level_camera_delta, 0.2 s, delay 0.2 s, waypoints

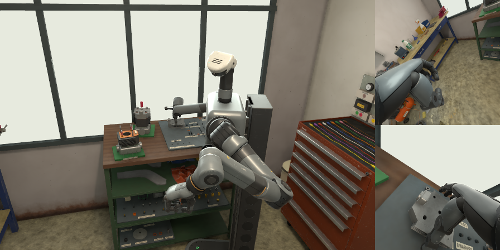R -75 909 1981, 2 100 1, -8 -1 100, 96, tips 16 -27 115, 31 120 115, 6 121 116, -19 121 112. L -20 672 739, 0 100 0, 97 0 -25, 10, tips 18 -28 107, 26 -65 109, 6 -44 75, -13 -40 67. Camera 957, 1 43 90, 100 -2 0

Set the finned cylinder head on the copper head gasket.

R500512500500500500500t500499500i500500500m500500500r500499500 L500500500500500500499t500500500i500500500m500500500r500500500
